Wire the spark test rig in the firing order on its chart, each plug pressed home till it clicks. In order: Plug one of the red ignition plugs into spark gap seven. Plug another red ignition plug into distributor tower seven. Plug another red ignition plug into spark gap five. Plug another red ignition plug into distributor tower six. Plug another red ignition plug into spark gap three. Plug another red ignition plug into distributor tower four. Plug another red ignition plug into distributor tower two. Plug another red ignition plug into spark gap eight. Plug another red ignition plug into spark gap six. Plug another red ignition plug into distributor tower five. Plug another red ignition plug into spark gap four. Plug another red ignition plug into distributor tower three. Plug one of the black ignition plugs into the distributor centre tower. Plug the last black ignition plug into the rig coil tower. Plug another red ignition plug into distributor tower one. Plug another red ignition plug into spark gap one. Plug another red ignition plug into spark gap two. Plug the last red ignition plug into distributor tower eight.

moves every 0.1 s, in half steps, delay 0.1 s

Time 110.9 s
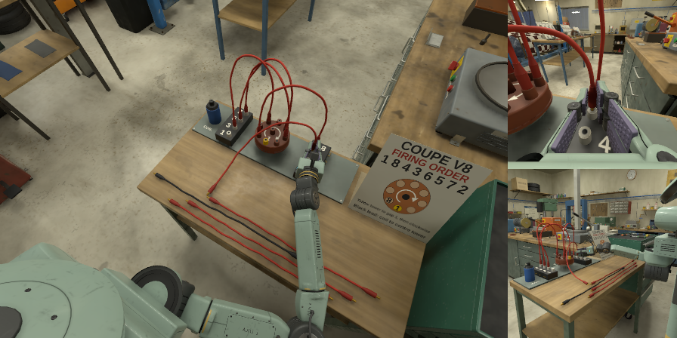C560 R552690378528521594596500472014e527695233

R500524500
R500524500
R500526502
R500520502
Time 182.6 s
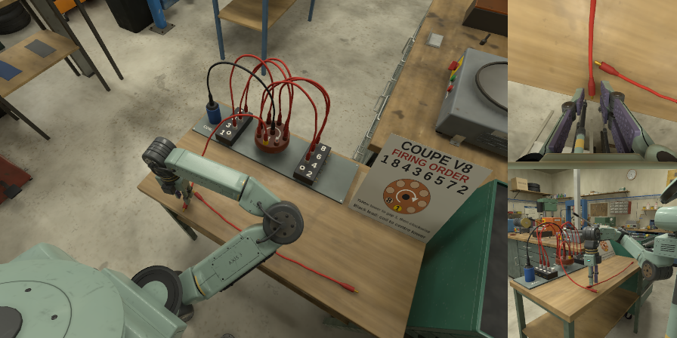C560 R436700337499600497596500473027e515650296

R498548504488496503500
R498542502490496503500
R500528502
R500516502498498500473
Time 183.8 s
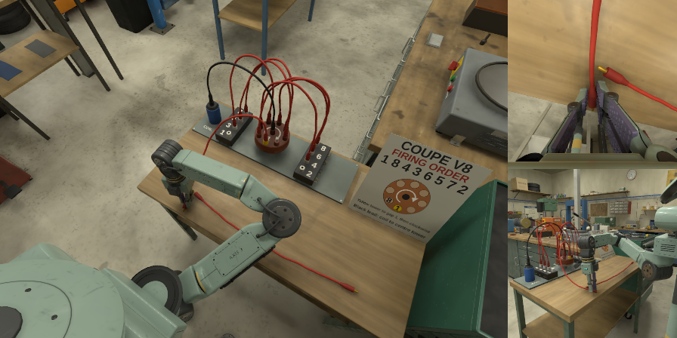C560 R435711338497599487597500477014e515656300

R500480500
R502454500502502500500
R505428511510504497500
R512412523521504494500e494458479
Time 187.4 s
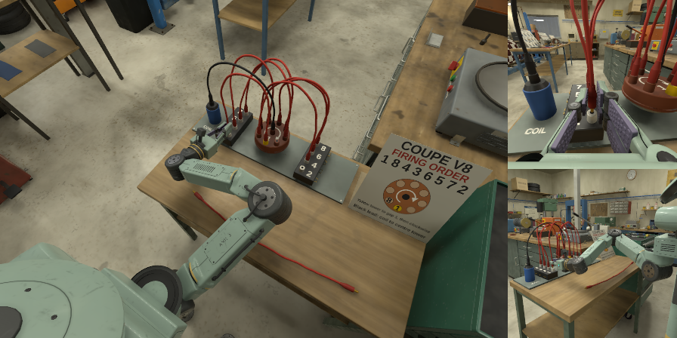C560 R471689402559514580581500441014e507652309

R500518500500500502500
R502522502
R502524502e498504504
R502526502
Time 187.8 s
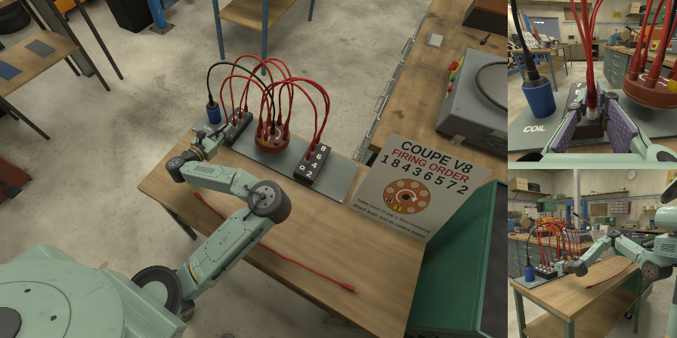C560 R470691402559512580580500440014e507654310

R502526502
R502514502
R502508502
R502502502
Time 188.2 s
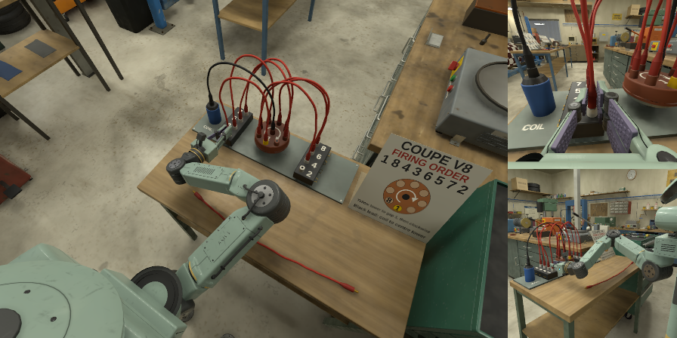C560 R470693402559511580580500441014e507654310

R502498502
hold
hold
hold
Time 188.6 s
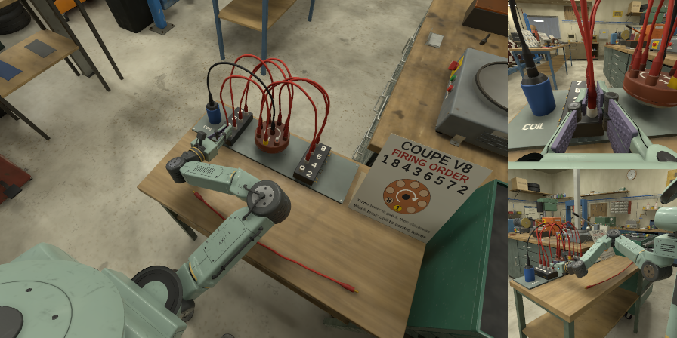C560 R470692402559513580580500441014e507653310

R502498502500500500510
R502498502500500500507
hold
hold
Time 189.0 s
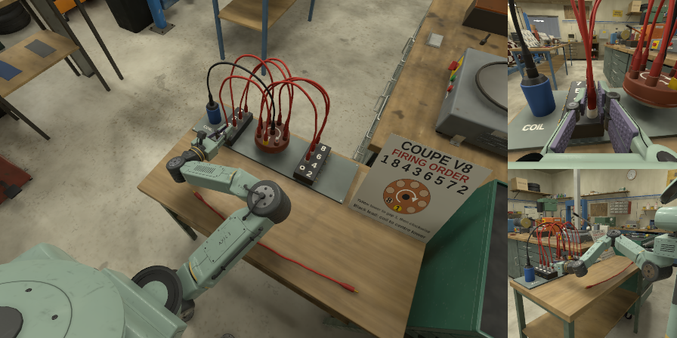C560 R471692403559514580580500441020e507653310

R498500498
R490498485
R477492469
R467482452489498509500
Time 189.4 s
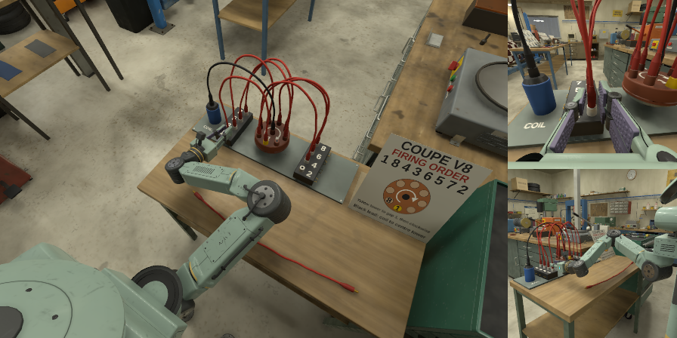C560 R469692400559514580580500441021e507653309

R464476442474498517500
R492474423459490524500
R532478407453480527506
R567484399451474527500
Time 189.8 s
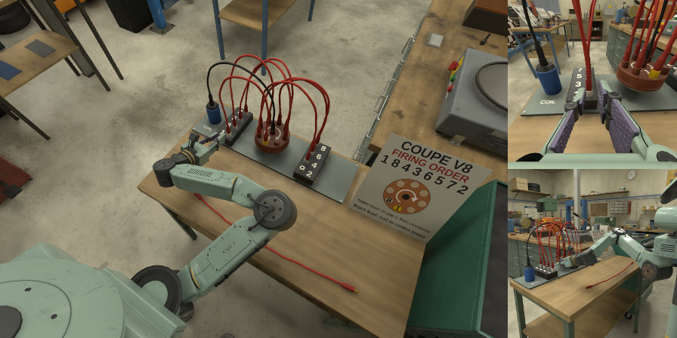C560 R465687387551538577584499445021e511650302

R581488398453472525500
R587490401455470521500
R593490401456470517500
R593490401454470515500e520556371
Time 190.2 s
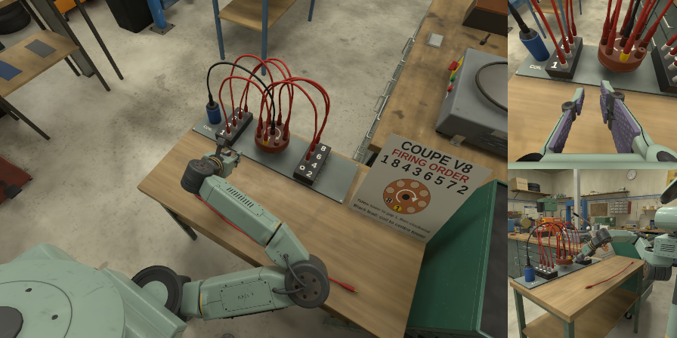C560 R481684364527569567593499464027e527657264

R591492403454468513500
R591496405457466509500
R591498405459466506500
R589500405460464502500
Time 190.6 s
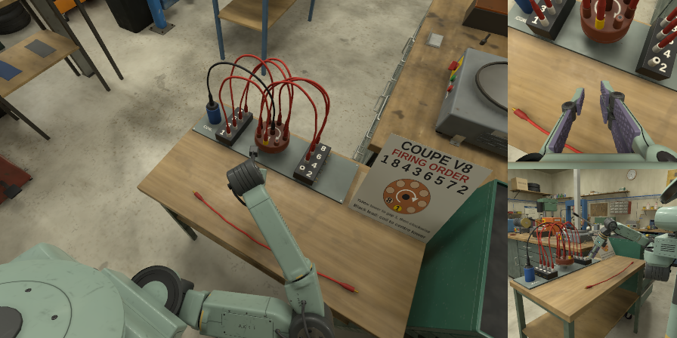C560 R500683344506588547599500487027e528667241

R591500403462460500500e482474442
R589504405464458496500e466430428
R591504401466456494500e459420431
R589506403471454493500e464442446
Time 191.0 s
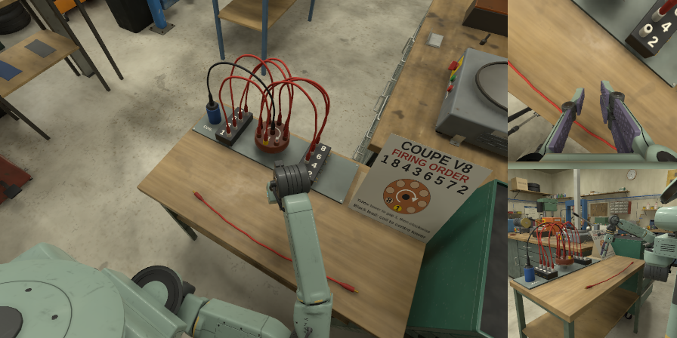C560 R518683323497598522599500517027e524662228

R587508405475452491500e467456454
R585510405477450489500e472474459
R585510403479448488500e470476459
R585514403481448486500e471486455
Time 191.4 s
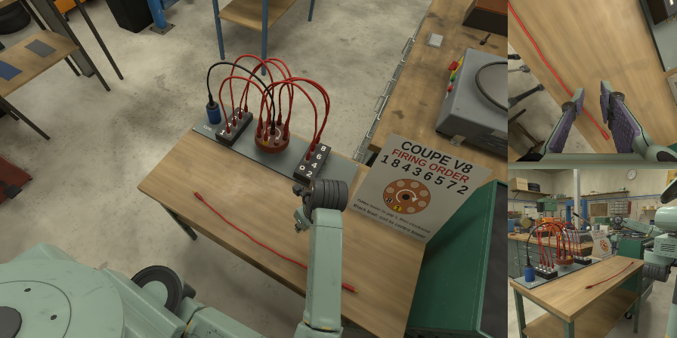C560 R536685301498600503586500551027e516653218

R585514403486446484500e475504453
R585518405488446485500e467498450
R583522402488446485500e465500448
R576530410490450483500e471520449
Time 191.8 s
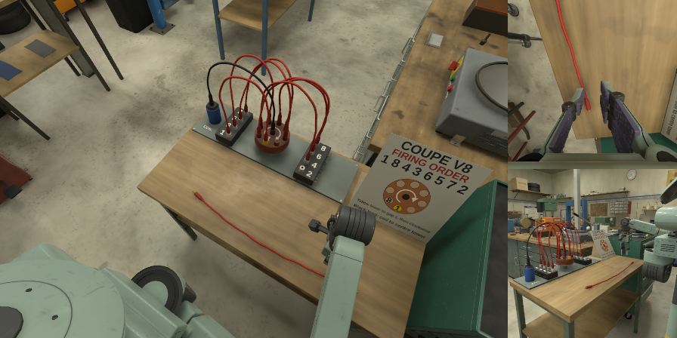C560 R554689280508599494560500580027e510651207

R569542421492456483500
R544548450495472489500
R516544482499488494500
R504534498
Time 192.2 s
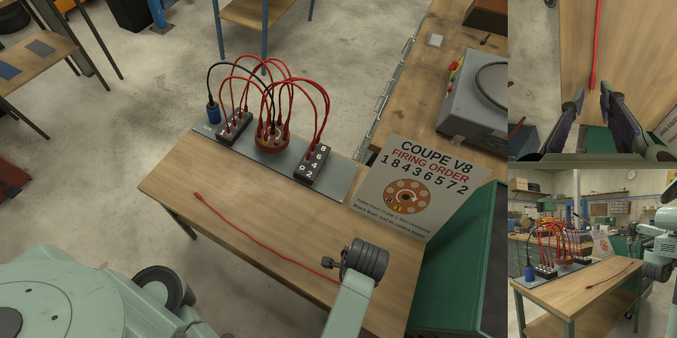C560 R565697266518598492537500593027e504657198

R500520502
R500508500
hold
hold
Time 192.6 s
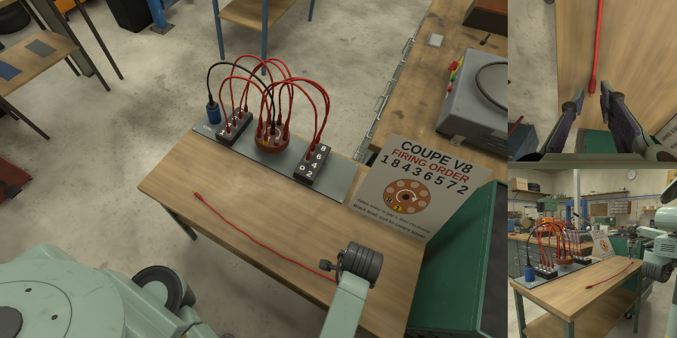C560 R565701266520598493536500593027e504660196

R500518502498510500500
R502536502498518502500
R502546502500516502500
R500546498500510500500
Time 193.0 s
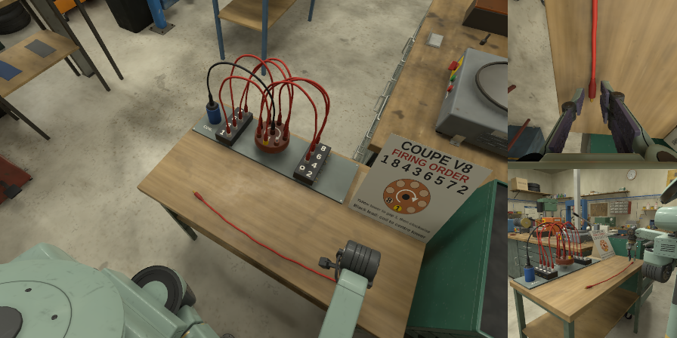C560 R565706266518598490544501590027e505660197

R498532498
R500516500500500500473
hold
R500504500500500500500
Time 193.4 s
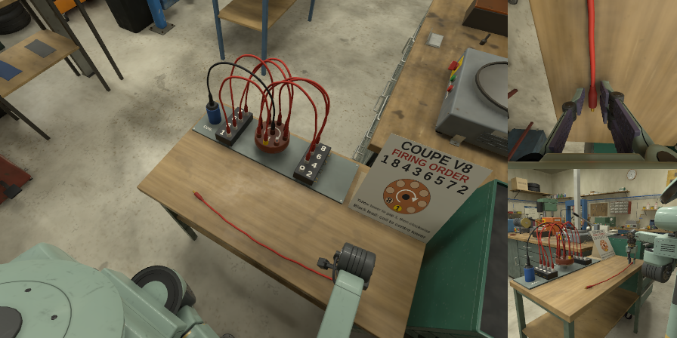C560 R565711266518598490546501589024e506663197

hold
hold
hold
hold
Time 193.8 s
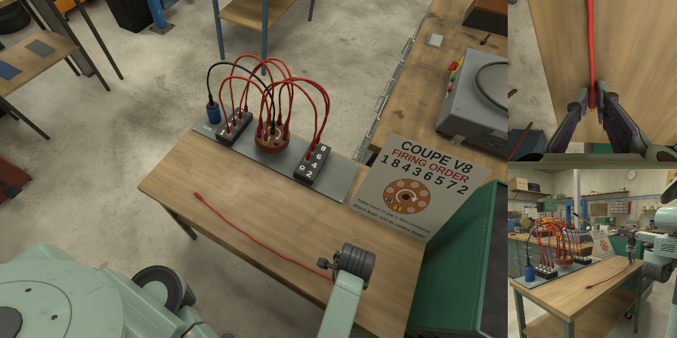C560 R565711266518598490546500589014e506663197

hold
R500482498
R498456500500502502500
R495424506504510504500
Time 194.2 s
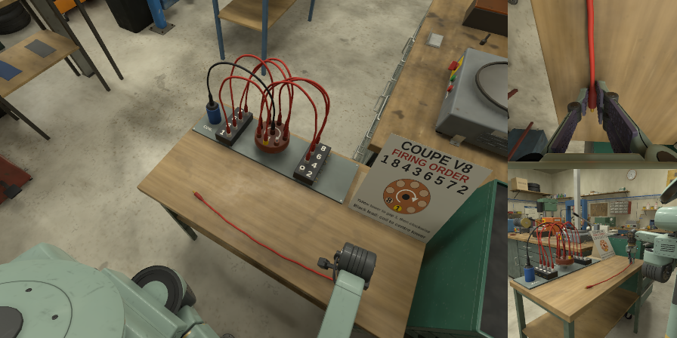C560 R565709266518598490546501589014e505663197

R491410511505522509500
R484414518508538515500
R477428526514548520500
R475442525516554518500
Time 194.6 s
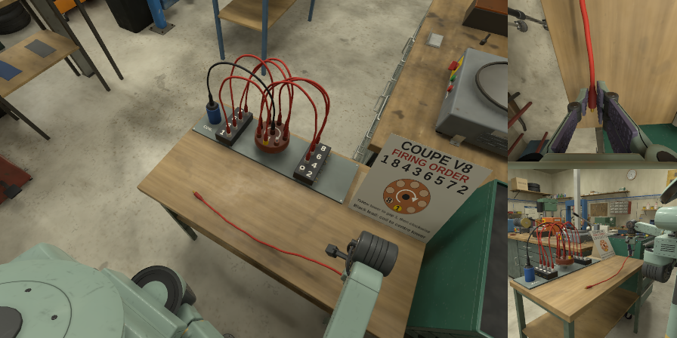C560 R562691269508599493563500577014e506654201

R473448525518556518500
R471454525522554516500
R473458527525554515500
R472462535529554513500
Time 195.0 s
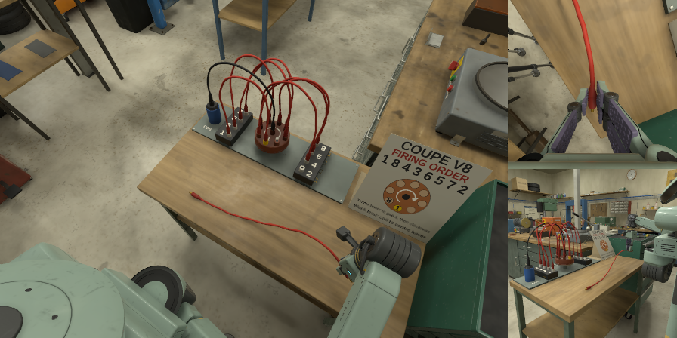C560 R557680275496600507589500546014e506650204

R471466543531550511500
R470472553535548508500
R469478567540546506500
R467484583546542505500
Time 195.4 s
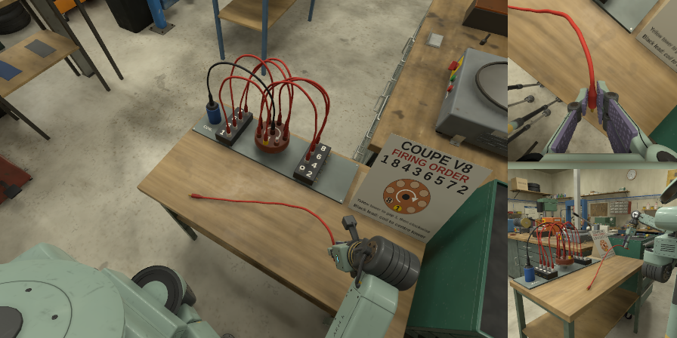C560 R551673285497595532600499510014e503650200

R468492595550536501500
R468502609553532498500e491542471
R471508618553526494500e498544480
R475514620553518492500e507544491
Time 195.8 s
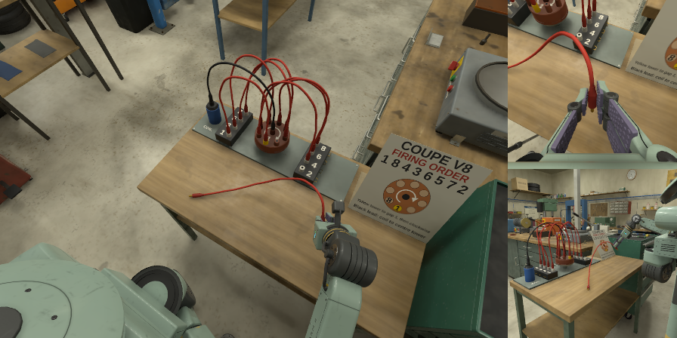C560 R545672306510578561599500484014e500657194

R477518620551514489500e514540500
R477520616549512489500
R478522612545510489500
R483520599539508488500
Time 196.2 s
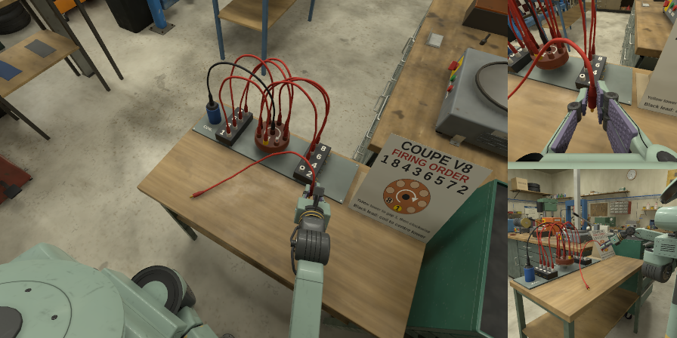C560 R541676331523551583596501473014e504663194

R485518585533504490500
R487520581531502491500
R497524582527500491500
R506530573523500492500
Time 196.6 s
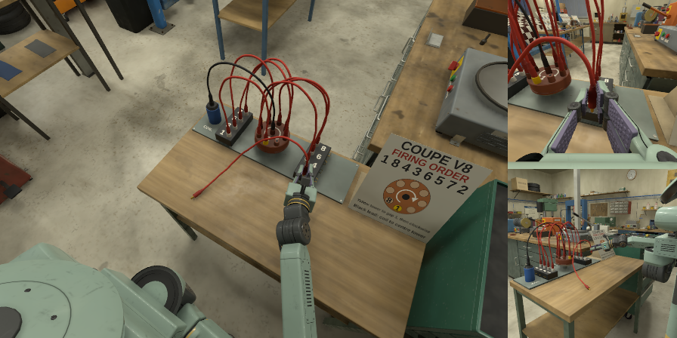C560 R539680350528529591596501470014e512668203

R508534555517498496500
R507532533508498497500
R502518514
R500508504
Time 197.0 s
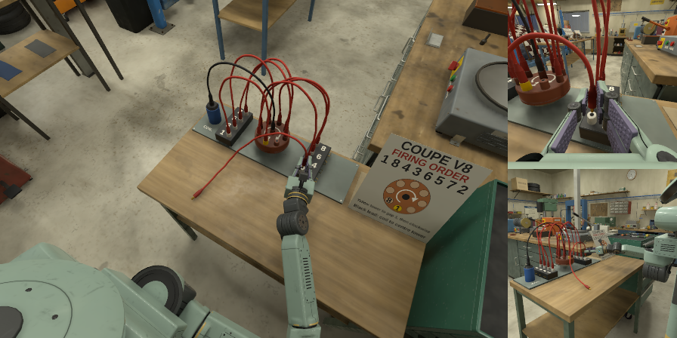C560 R541686360528519594596501472014e519690213

hold
hold
hold
hold
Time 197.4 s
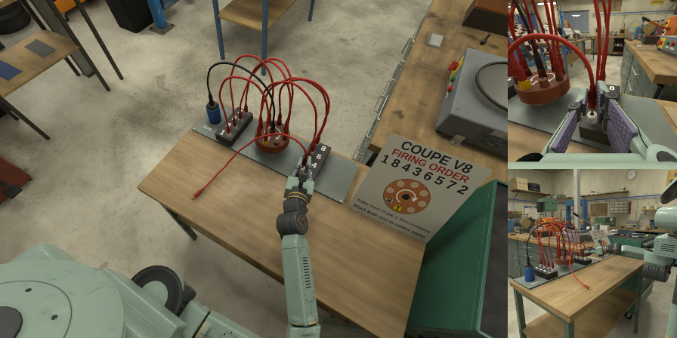C560 R541687360528519594596500472014e520691213

hold
hold
hold
R500506498506500499500
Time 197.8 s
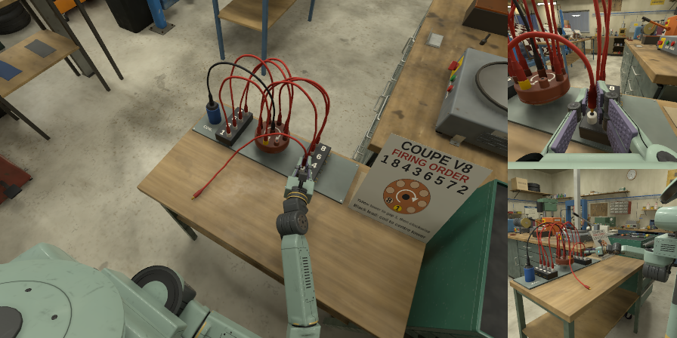C560 R541687360528519594596500472014e520691213

R498510498510500497500
R498512500
R498512500
R500514500
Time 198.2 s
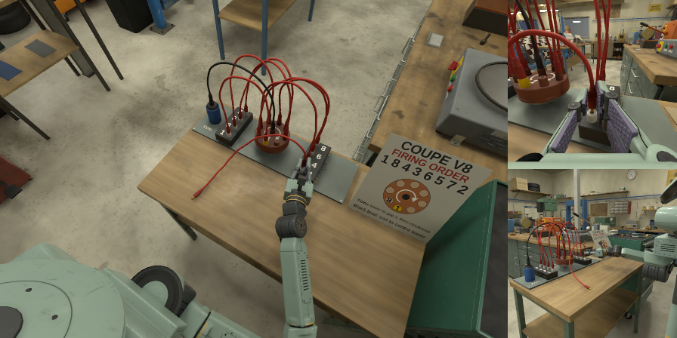C560 R541689360528515595596500472014e518698213

R500518500
R500522500500500500500
R500524502
R502524502
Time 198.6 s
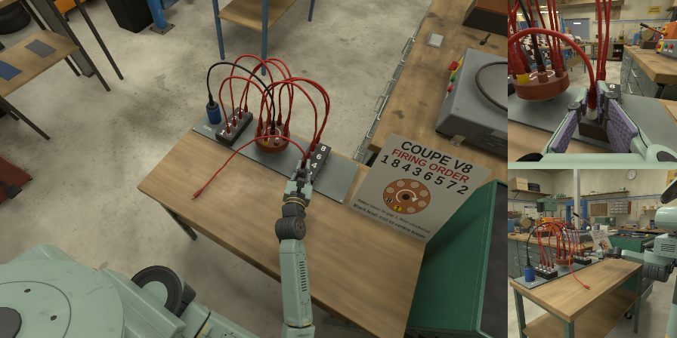C560 R541691359528513595596499472014e518702213

R502526502e500496500
R502516502e502488498
R502506502
R502500502
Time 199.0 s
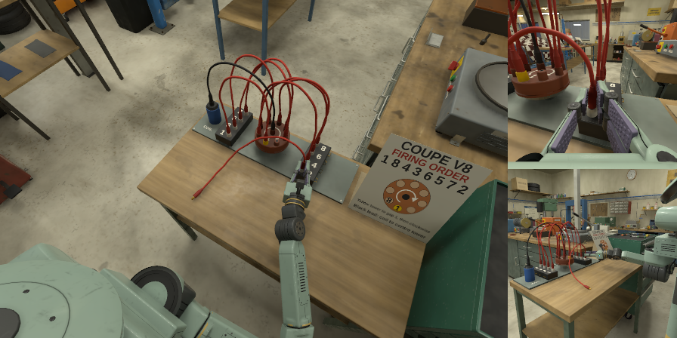C560 R540692359528513595596499472014e517703213

R502496502
hold
hold
R500496500500500500510
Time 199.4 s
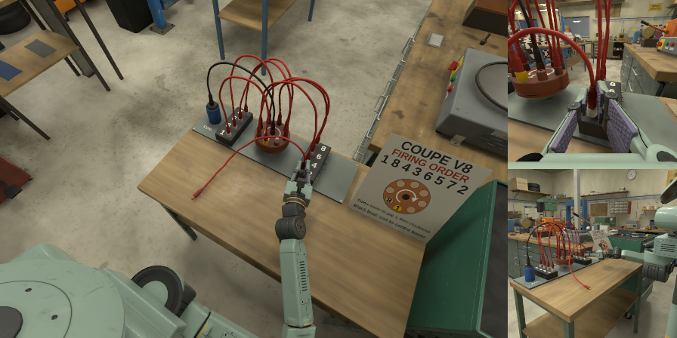C560 R541692360528515595596500472014e518700213

R500496500502500500507
hold
R500500500500500500500
R500500498
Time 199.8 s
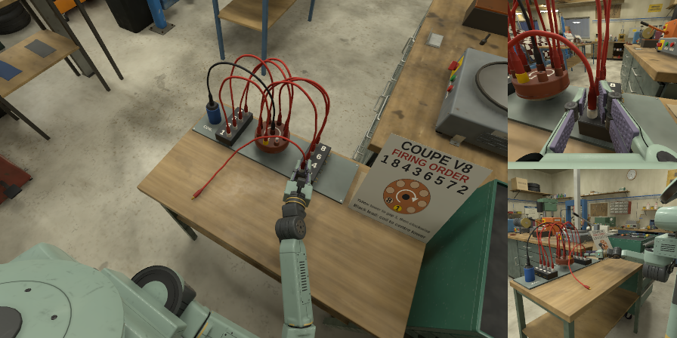C560 R541692360528514595596500472021e518701213

R496496483
R490492465498500500500
R486484446488504503500
R478478439475508507500
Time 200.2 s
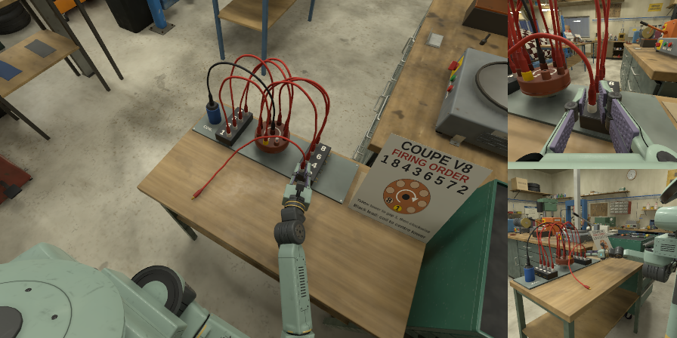C560 R539691354528516595596500471021e516699209

R456474445460512514500
R430476460452514517506e484312496
R402482477454516517500e486320533
R386488492458518516500e495354562
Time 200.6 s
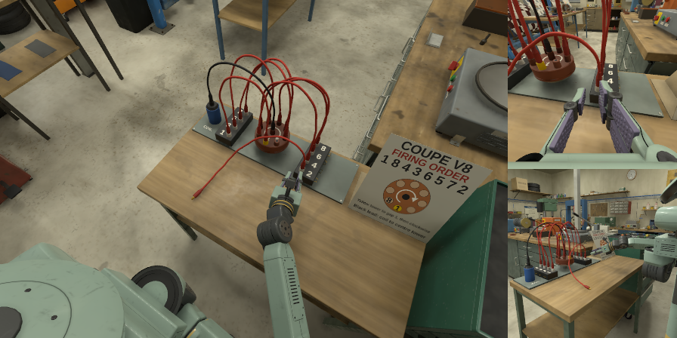C560 R528685344533545583593500462025e512670203

R377492501458518518500e524408597
R377494503460516520500e549462628
R379496503459516522500e556486655
R379500503457514524500e546490674
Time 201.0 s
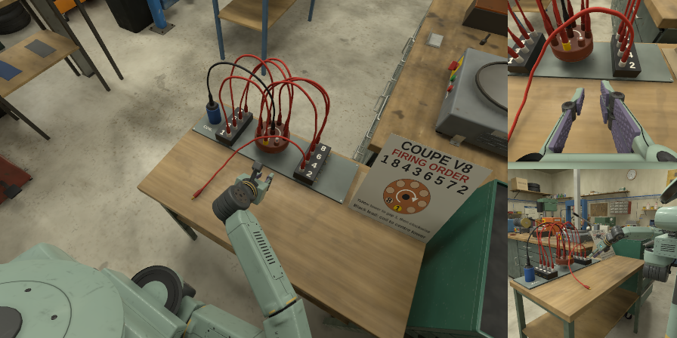C560 R502683344535571562587501451027e516649221

R379504505457514526500e525486678
R379508505455514527500e500476671
R381512505453512529500e480466651
R385514504452510531500e468466629
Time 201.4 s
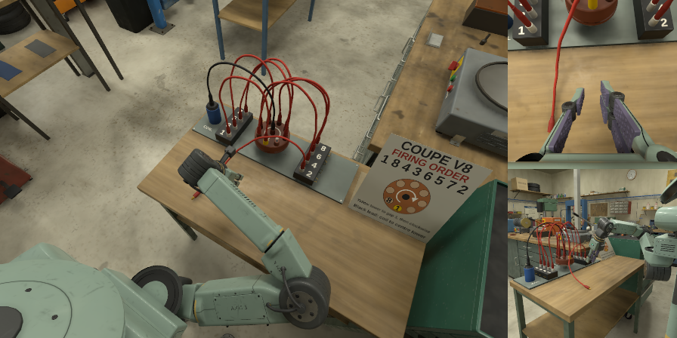C560 R477685346523591533581500442027e523646256

R385518504454510533500e472500628
R389528504456512535500e476534628
R407544506463510530500e483544603
R425554504469506525500
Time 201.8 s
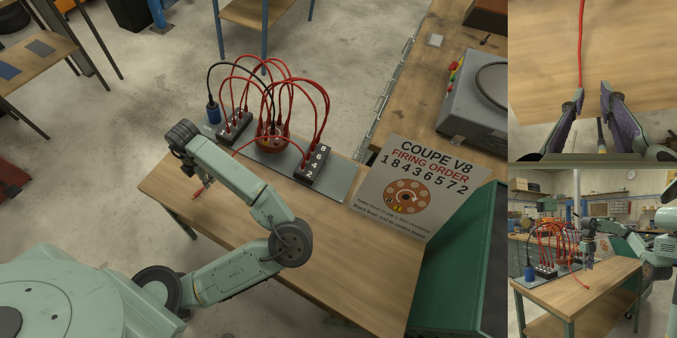C560 R453690347500600501576500435027e518645283

R460550500484504514500
R486542500
R500526500500500502500
R502514500
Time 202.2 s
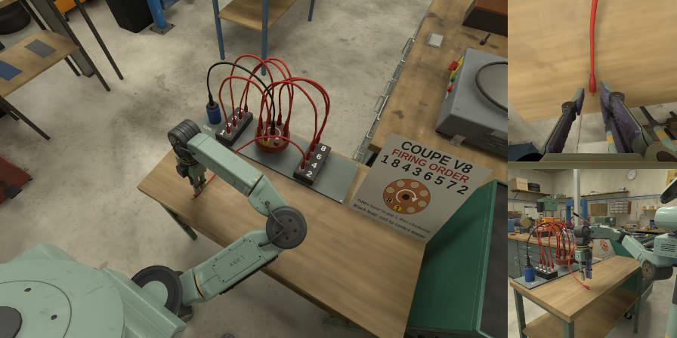C560 R446700348492599490575500433027e517651293

hold
hold
hold
R500520502498498502500
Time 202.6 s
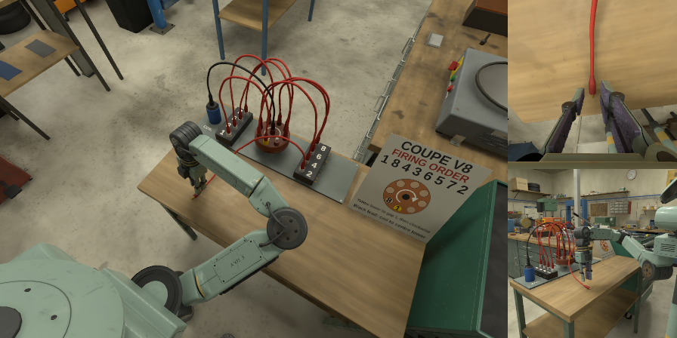C560 R446701348491599490575500434027e517653293

R502538502493496505500
R502546502491496507500
R502544502493496507500
R500530502496498504500
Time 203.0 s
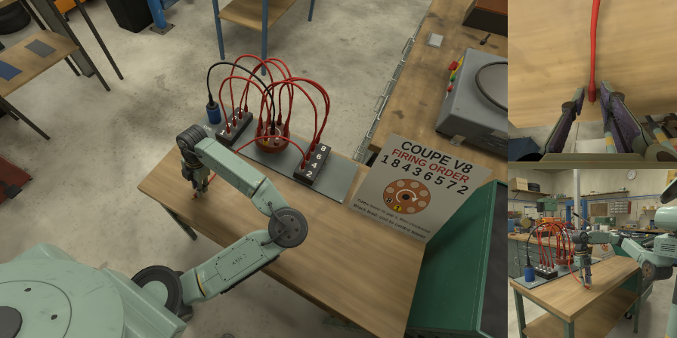C560 R446708348488598485576500435027e518657294

R500516502498500500473
R500506500500500500500
hold
hold
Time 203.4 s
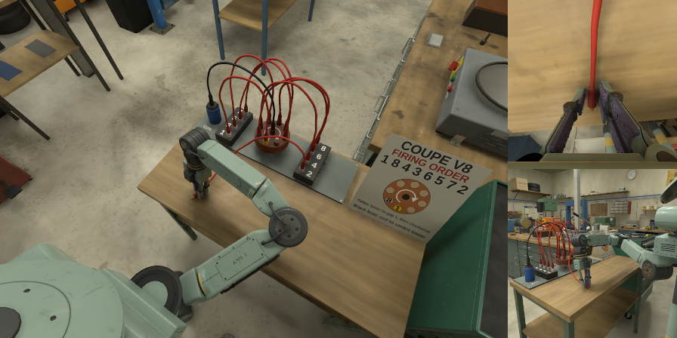C560 R446711348487598484577500436020e519660295

hold
hold
hold
hold
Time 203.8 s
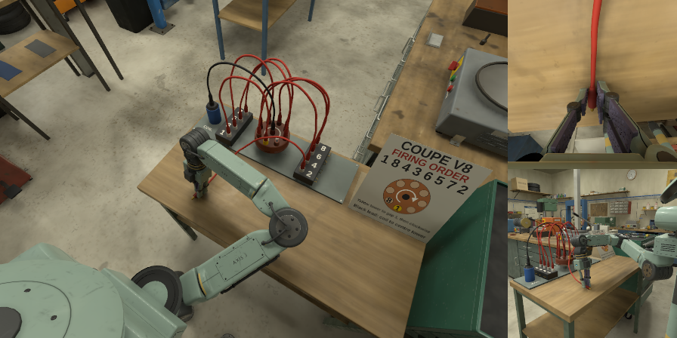C560 R446711348487598484577500436015e519660295

hold
R500480502
R502454502502500500500
R513422505507498495500
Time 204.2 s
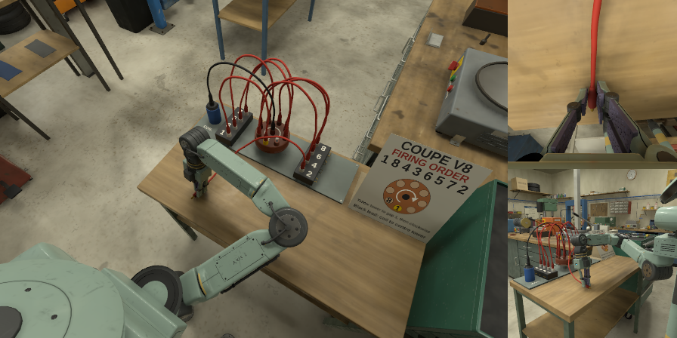C560 R446709348487598484577500436015e519659295

R529406509513496489500e492452481
R556406520526494481500e498454466
R581418531537492472500e504454448
R597430537544492466500
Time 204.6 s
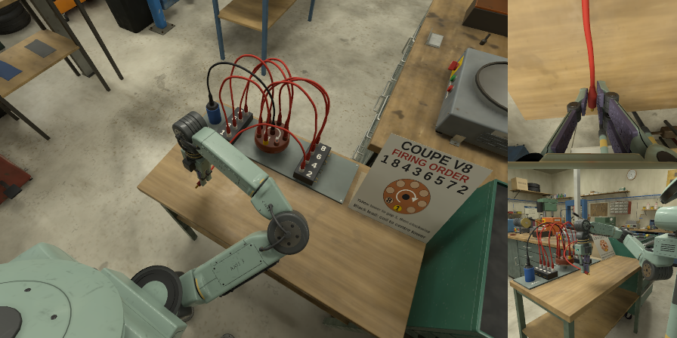C560 R455690351498600498579501439015e518650290

R601440537548492465500
R601448537552492463500
R597454537554494464500
R591462536554494466500
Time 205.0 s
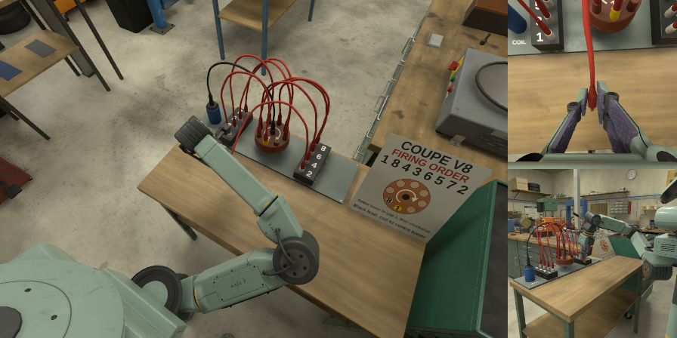C560 R477677359522592533583500444015e520644275

R591466536554494466500
R589472534556496466500e526548424
R585476533556498468500
R584482541556498468500
